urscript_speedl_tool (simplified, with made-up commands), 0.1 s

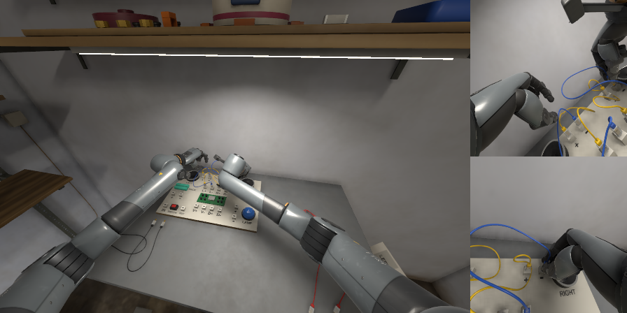R 8 548 585, -22 96 19, 63 -1 78, 0, tips 17 38 123, 24 54 126, 6 49 123, -14 42 56. L -162 489 614, 25 87 44, -44 50 -75, 11, tips 17 -27 124, 25 -66 125, 6 -44 75, -13 -40 67. Base. Head 0 36. Camera 1470, 0 59 81, 100 0 0

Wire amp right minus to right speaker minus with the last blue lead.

right: speedl(in_tool([-0.001, 0.002, 0.009, 0.00, 0.00, 0.00]), a=5)
right: rq_move(255)
right: set_thumb([0.000, 0.000, 0.000])
right: set_index([0.000, 0.000, 0.000])
right: set_middle([0.000, 0.000, 0.000])
right: set_ring([0.000, 0.000, 0.000])
left: speedl(in_tool([0.000, 0.000, 0.000, 0.00, 0.00, 0.00]), a=5)
left: rq_move(226)
left: set_thumb([0.000, 0.000, 0.000])
left: set_index([0.000, 0.000, 0.000])
left: set_middle([0.000, 0.000, 0.000])
left: set_ring([0.000, 0.000, 0.000])
set_base([0.000, 0.000, 0.00])
set_head([0.00, 0.00])
